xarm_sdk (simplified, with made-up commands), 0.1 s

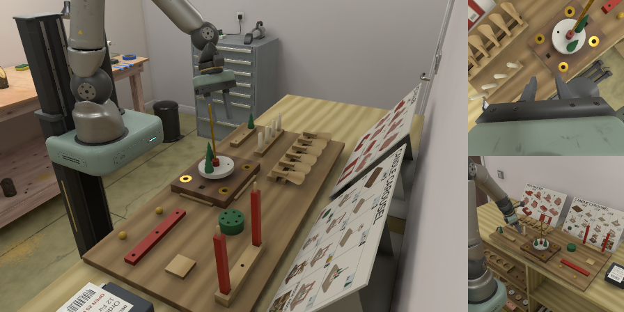R 426 106 1002, 32 -19 -93, -58 -81 -3, 38. Base. Camera 903 -687 1381, -42 77 -48, 88 48 -1
arm.set_servo_cartesian([425.9, 106.3, 1002.4, -177.9, -22.0, -36.6])
arm.set_gripper_position(291)
base.move(0.0, 0.0, 0.0)

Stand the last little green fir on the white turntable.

arm.set_servo_cartesian([425.9, 157.4, 1000.4, -177.9, -22.0, -45.6])
base.move(0.0, 0.2, 0.0)
